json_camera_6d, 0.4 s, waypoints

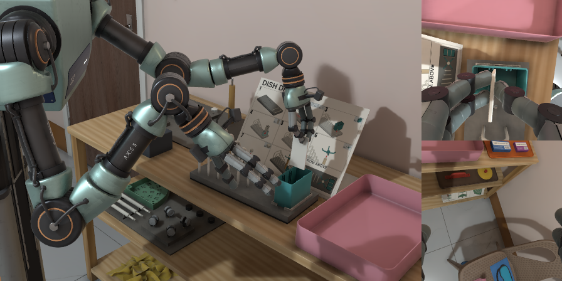R 75 83 972, 64 72 26, 43 -6 -90, 126, tips 0 -75 146, 12 74 147, -12 74 147. L 261 -11 1411, 21 95 25, -66 33 -68, 0, tips 0 9 145, 12 -7 147, -12 -7 147. Base. Camera 1606, 1 -90 -43
{"right": {"position": [0.075, 0.083, 0.972], "rotation": [0.634, -0.687, 0.356, 0.435, -0.064, -0.898], "gripper": 0.126, "thumb": [0.000, -0.075, 0.146], "index": [0.012, 0.074, 0.147], "middle": [-0.012, 0.074, 0.147]}, "left": {"position": [0.261, -0.011, 1.411], "rotation": [0.723, 0.019, -0.690, -0.657, 0.325, -0.680], "gripper": 0.000, "thumb": [0.000, 0.009, 0.145], "index": [0.012, -0.007, 0.147], "middle": [-0.012, -0.007, 0.147]}, "base": [0.000, 0.000, 0.000]}

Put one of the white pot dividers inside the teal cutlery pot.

{"right": {"position": [0.075, 0.083, 0.973], "rotation": [0.634, -0.686, 0.356, 0.435, -0.064, -0.898], "gripper": 0.126, "thumb": [0.000, -0.075, 0.146], "index": [0.012, 0.074, 0.147], "middle": [-0.012, 0.074, 0.147]}, "left": {"position": [0.261, 0.002, 1.419], "rotation": [0.727, 0.021, -0.686, -0.644, 0.369, -0.670], "gripper": 0.000, "thumb": [0.000, -0.003, 0.140], "index": [0.012, 0.003, 0.143], "middle": [-0.012, 0.003, 0.143]}, "base": [0.000, 0.000, 0.000]}
